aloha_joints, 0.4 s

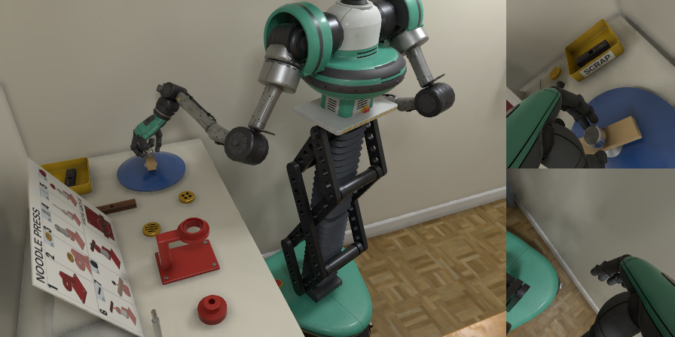R joints -49 2 -2 126 0 -65 0, 135 -198 820, -42 -1 -91, 91 3 -42, 96, tips 15 -12 123, 21 106 124, 4 106 125, -13 107 122, -28 104 102. L joints -14 34 17 110 2 -91 72, 343 518 968, 1 -1 -100, -21 -98 1, 36, tips 15 -21 124, 23 -73 125, 7 -72 125, -10 -40 66, -22 -39 60. Torso joints 432. Base. Camera -757 959 1711, 63 -51 -58, -62 -79 1
[-0.247, 0.587, 0.300, 1.924, 0.029, -1.586, 1.256, 0.38, 0.015, -0.021, 0.124, 0.023, -0.073, 0.125, 0.007, -0.072, 0.125, -0.010, -0.040, 0.066, -0.022, -0.039, 0.060, -0.854, 0.026, -0.033, 2.202, -0.008, -1.134, 0.007, 1.00, 0.015, -0.012, 0.123, 0.021, 0.106, 0.124, 0.004, 0.106, 0.125, -0.013, 0.107, 0.122, -0.028, 0.104, 0.102, 0.432, 0.000, 0.000, 0.000]

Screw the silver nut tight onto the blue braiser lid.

[-0.242, 0.590, 0.296, 1.920, 0.032, -1.591, 1.251, 0.26, 0.015, -0.029, 0.124, 0.023, -0.064, 0.125, 0.007, -0.063, 0.125, -0.010, -0.040, 0.066, -0.021, -0.039, 0.060, -0.853, 0.027, -0.033, 2.201, -0.007, -1.134, 0.007, 1.00, 0.015, -0.012, 0.123, 0.021, 0.106, 0.124, 0.004, 0.106, 0.125, -0.013, 0.107, 0.122, -0.028, 0.104, 0.102, 0.432, 0.000, 0.000, 0.000]
